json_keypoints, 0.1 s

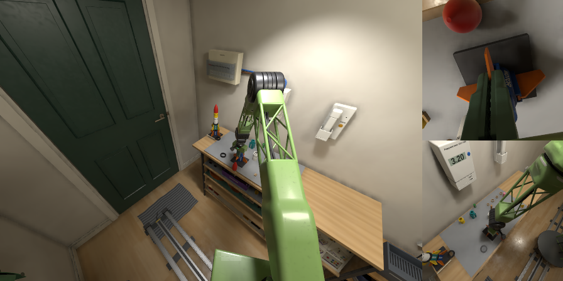R 873 142 91, 0 0 -100, 53 85 0, 2. Base. Camera 24 210 931, 76 14 -63, 18 -98 0
{"arm": {"points": [873.4, 142.2, 210.7, 867.4, 133.1, 90.7, 878.8, 151.3, 90.7]}, "base": [0.0, 0.0, 0.000]}

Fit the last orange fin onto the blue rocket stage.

{"arm": {"points": [873.2, 142.1, 205.8, 867.7, 133.7, 85.8, 878.3, 150.7, 85.8]}}
